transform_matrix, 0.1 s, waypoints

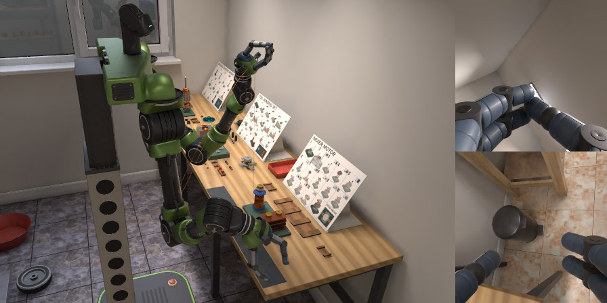R 309 -648 276, 37 -44 -82, -93 -21 -30, 55, tips 0 -37 146, 12 36 147, -12 36 147. L 452 -188 794, 30 -68 66, -60 41 69, 0, tips 0 2 144, 12 -6 146, -12 -6 146. Base. Camera -110 -1357 1074, 31 83 -47, 94 -34 3
right matrix: 0.039 -0.929 0.369 0.309 -0.874 -0.211 -0.439 -0.648 0.485 -0.305 -0.820 0.276; gripper: 0.055; thumb: 0.000 -0.037 0.146; index: 0.012 0.036 0.147; middle: -0.012 0.036 0.147
left matrix: 0.744 -0.597 0.300 0.452 0.604 0.409 -0.684 -0.188 0.286 0.690 0.665 0.794; gripper: 0.000; thumb: 0.000 0.002 0.144; index: 0.012 -0.006 0.146; middle: -0.012 -0.006 0.146
base: 0.000 0.000 0.000

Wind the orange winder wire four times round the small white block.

right matrix: 0.039 -0.929 0.369 0.309 -0.873 -0.211 -0.440 -0.648 0.487 -0.305 -0.819 0.277; thumb: 0.000 -0.038 0.146; index: 0.012 0.035 0.147; middle: -0.012 0.035 0.147
left matrix: 0.749 -0.593 0.296 0.452 0.600 0.417 -0.682 -0.190 0.281 0.689 0.668 0.795; thumb: 0.000 0.003 0.144
